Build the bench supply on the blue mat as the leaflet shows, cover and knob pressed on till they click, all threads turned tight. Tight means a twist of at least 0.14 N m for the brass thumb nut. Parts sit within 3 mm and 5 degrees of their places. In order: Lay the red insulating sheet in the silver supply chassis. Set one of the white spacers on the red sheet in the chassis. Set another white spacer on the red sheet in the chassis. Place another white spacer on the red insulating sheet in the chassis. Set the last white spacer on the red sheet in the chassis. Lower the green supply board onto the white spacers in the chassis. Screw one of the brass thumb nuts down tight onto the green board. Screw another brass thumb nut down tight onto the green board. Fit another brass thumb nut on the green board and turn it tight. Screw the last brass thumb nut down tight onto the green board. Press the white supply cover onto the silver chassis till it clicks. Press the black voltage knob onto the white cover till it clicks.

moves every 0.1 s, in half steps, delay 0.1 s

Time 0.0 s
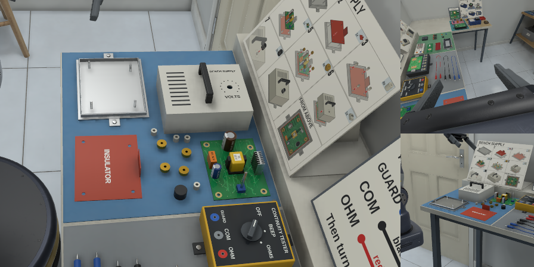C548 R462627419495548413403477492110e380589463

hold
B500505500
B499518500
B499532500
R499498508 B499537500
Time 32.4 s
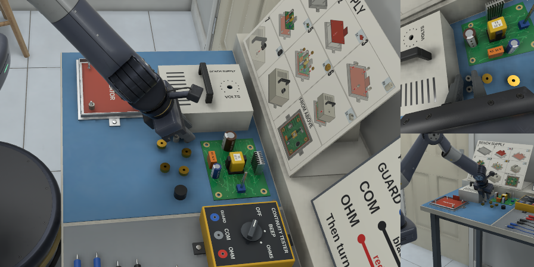C548 R522715439552582522523511403020e433611453

R499510502
R497510501
R498510499
R498510499
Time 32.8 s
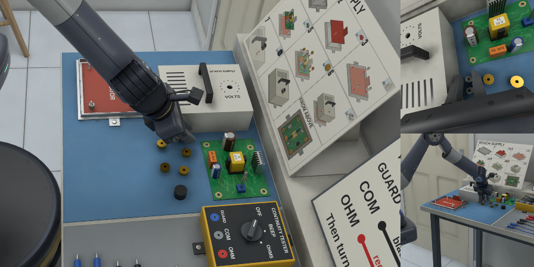C548 R522718439552582522523511403020e434612453

R498508499
R498508499
hold
hold
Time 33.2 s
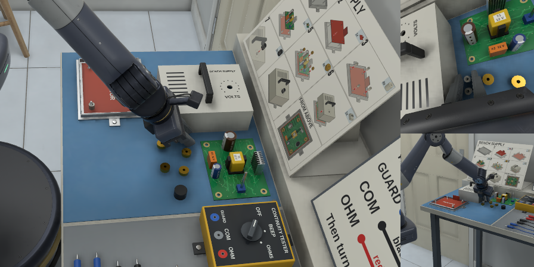C548 R522720439552582522523511403020e435613452

hold
R497500501500500500480
hold
hold
hold
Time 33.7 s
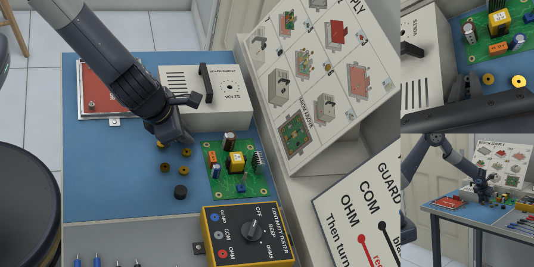C548 R522720439552582521523510403013e435613452

hold
hold
R498476499
R498450499
R498424499
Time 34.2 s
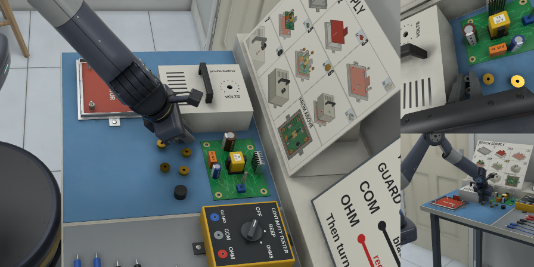C548 R522715439552582521523511403012e433610453

R494414504
R473418520
R450436537500498500500
R432464551498496499500
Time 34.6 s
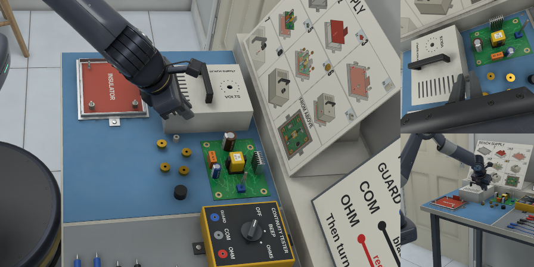C548 R519700442553582521523510403012e426604457

R422488560496494499500
R415498567
R413500566498496499500
R416500565496494500500
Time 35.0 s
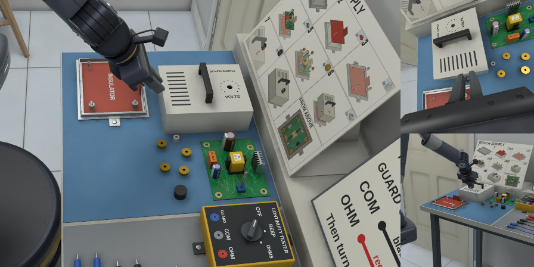C548 R502697455553582521526508404012e411595466

R414502564
R417502563498496499500
R419506563496494499500
R421522562
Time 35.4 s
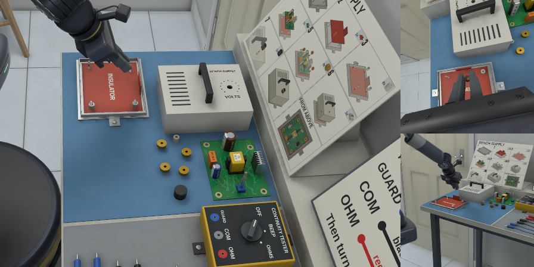C548 R484697469553582520529505405012e396590473

R422538560498496499500
R428548556498496499500
R434550552498496499500
R443544545498496499500
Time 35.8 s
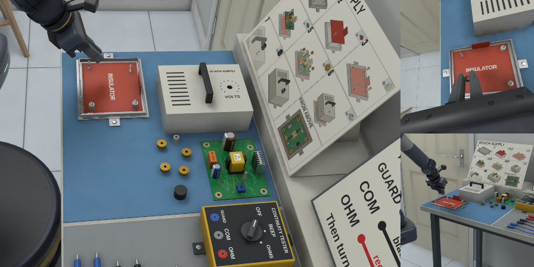C548 R467706482553583520532502405012e386589477

R458532533498496499500
R477518517
R492506505
hold
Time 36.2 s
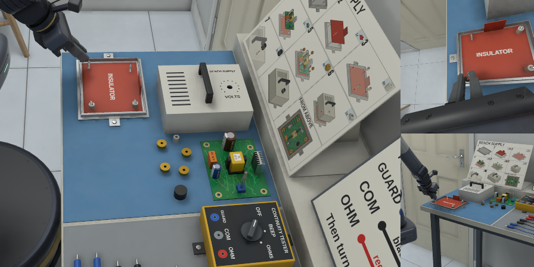C548 R459711488553583520534501406012e387589478

hold
hold
R501500498
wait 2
R503500499
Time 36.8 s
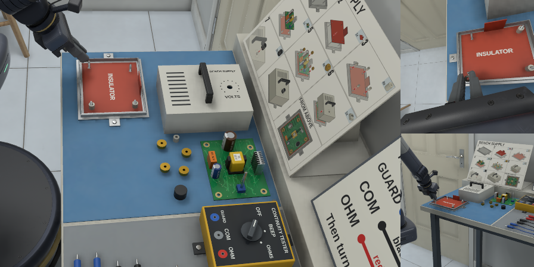C548 R459711488552583520534501406012e387589478

R506502500
R508502501498500499500
R510502502
R510502502
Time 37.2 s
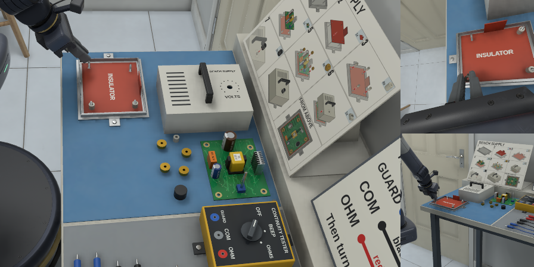C548 R461712488552583519534500406012e389589478

R510504502
R508504501498500499500
R506506502
R502508501
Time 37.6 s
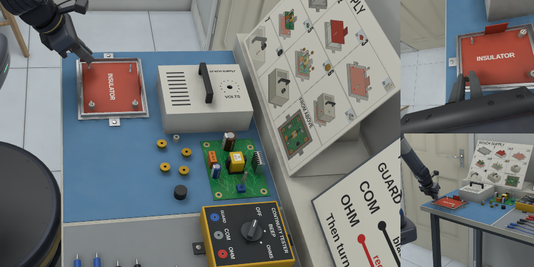C548 R463713489553583519534500406012e392589478

R501510498
R501510498
R501510498
R501510498501500498500
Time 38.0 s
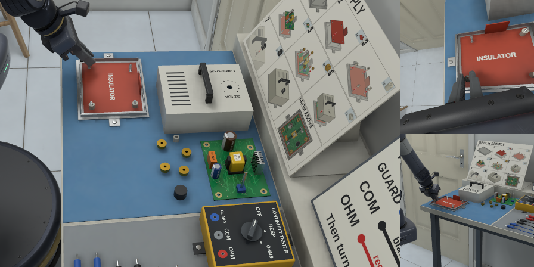C548 R463715489553583518534499406012e395590478

R501510498
R503512499
R503510499
R503510499
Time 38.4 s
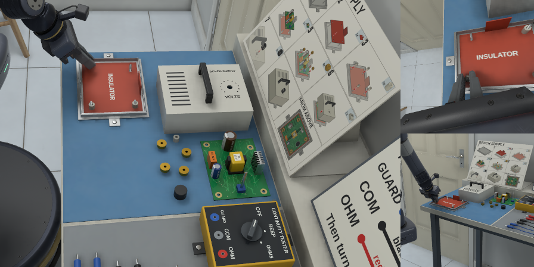C548 R463718489553583519534499406012e399591478

hold
R500500500
R501500498
hold
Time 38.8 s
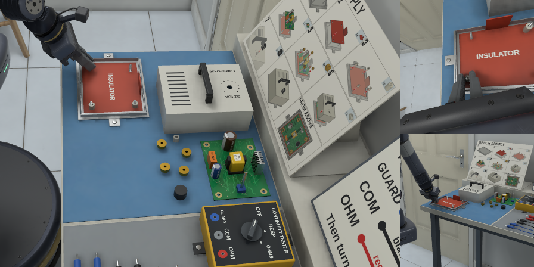C548 R463719489553583519534499406012e400591478

hold
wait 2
R501500498500500500510
R503500499500500500505
hold
